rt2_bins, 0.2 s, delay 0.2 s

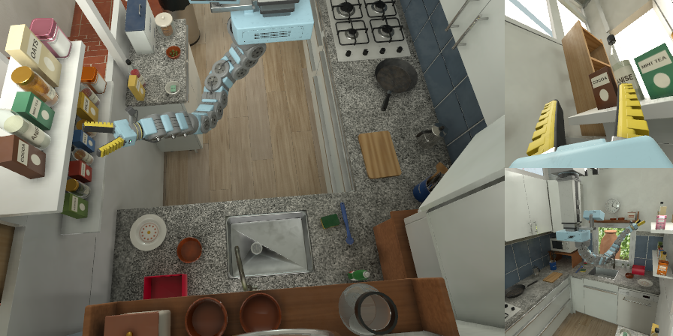R 645 553 927, 72 42 55, 53 -85 -3, 86. Base. Camera 150 1018 1806, -1 -35 -94, -100 8 -2

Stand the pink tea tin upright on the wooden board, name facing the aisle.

0 132 79 134 128 146 102 17 128 128 128
